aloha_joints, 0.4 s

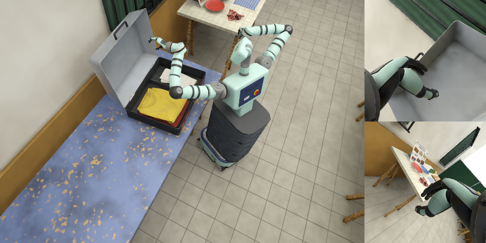R joints 150 99 -115 139 -149 112 -118, 453 -324 269, 21 -15 -97, 79 -55 26, 26, tips 13 20 104, 18 58 105, 4 59 105. L joints 107 102 -60 115 68 -95 97, 554 437 454, 62 40 -67, -57 -36 -74, 54, tips 12 -6 105, 18 -73 105, 3 -72 105. Torso joints 166. Base. Camera -554 1020 1536, 40 -32 -86, -57 -82 4
[1.866, 1.782, -1.053, 2.002, 1.186, -1.651, 1.700, 0.67, 0.012, -0.006, 0.105, 0.018, -0.073, 0.105, 0.003, -0.072, 0.105, 2.617, 1.726, -2.014, 2.426, -2.604, 1.950, -2.062, 0.32, 0.013, 0.020, 0.104, 0.018, 0.058, 0.105, 0.004, 0.059, 0.105, 0.166, 0.000, 0.000, 0.000]

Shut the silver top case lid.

[1.819, 1.824, -1.041, 1.893, 0.940, -1.398, 1.599, 0.66, 0.012, -0.006, 0.105, 0.018, -0.072, 0.105, 0.003, -0.072, 0.105, 2.617, 1.726, -2.014, 2.425, -2.604, 1.950, -2.062, 0.32, 0.013, 0.020, 0.104, 0.018, 0.058, 0.105, 0.004, 0.059, 0.105, 0.166, 0.000, 0.000, 0.000]
